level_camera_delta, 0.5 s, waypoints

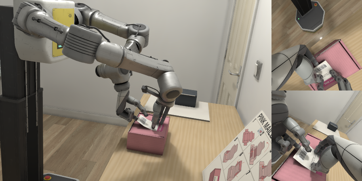R 120 467 1079, -18 98 6, 24 -1 97, 35, tips 14 25 134, 25 77 135, 7 76 135, -11 77 131. L 59 462 1090, 80 57 -17, 56 -82 -12, 18, tips 13 -17 134, 18 -55 135, 7 -49 68, -11 -46 60. Base. Camera 559, 3 30 95, 100 -9 0

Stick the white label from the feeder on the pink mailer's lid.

R498511499498500503504t500500501i500499500m500507503r499506503 L481500503500500500500t500501500i500501499m500500501r500500500 B500500500
